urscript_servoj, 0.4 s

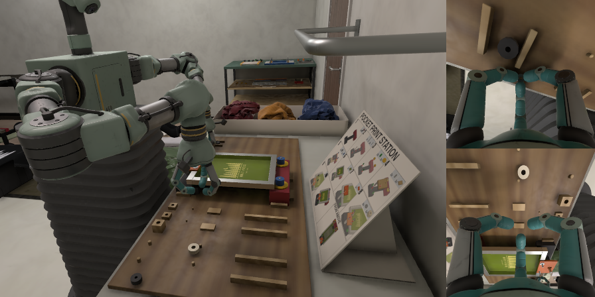R joints 83 49 -83 114 -131 114 56, 454 -237 142, 1 0 -100, -87 49 0, 26, tips 0 -21 132, 18 11 132, -18 11 132. L joints 91 73 -125 133 -137 77 7, 304 349 12, 0 0 -100, 81 -59 0, 12, tips 0 14 133, 12 -7 133, -12 -7 133. Torso joints 327. Base. Camera 661 -829 521, -21 90 -39, 98 21 -6
servoj([1.4528, 0.8585, -1.4461, 1.9824, -2.2945, 1.9946, 0.9746]) # right
rq_move(208) # right
set_thumb([0.000, -0.021, 0.132]) # right
set_index([0.018, 0.011, 0.132]) # right
set_middle([-0.018, 0.011, 0.132]) # right
servoj([1.5887, 1.2823, -2.1832, 2.3139, -2.3861, 1.3475, 0.1185]) # left
rq_move(234) # left
set_thumb([0.000, 0.014, 0.133]) # left
set_index([0.012, -0.007, 0.133]) # left
set_middle([-0.012, -0.007, 0.133]) # left
set_torso([0.327])
set_base([0.000, 0.000, 0.0000])

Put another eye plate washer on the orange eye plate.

rq_move(207) # right
servoj([1.6236, 1.2982, -2.1718, 2.3367, -2.3646, 1.3892, 0.1011]) # left
rq_move(255) # left
set_thumb([0.000, 0.012, 0.130]) # left
set_index([0.007, -0.004, 0.129]) # left
set_middle([-0.007, -0.004, 0.129]) # left
set_base([0.000, 0.000, -0.0002])
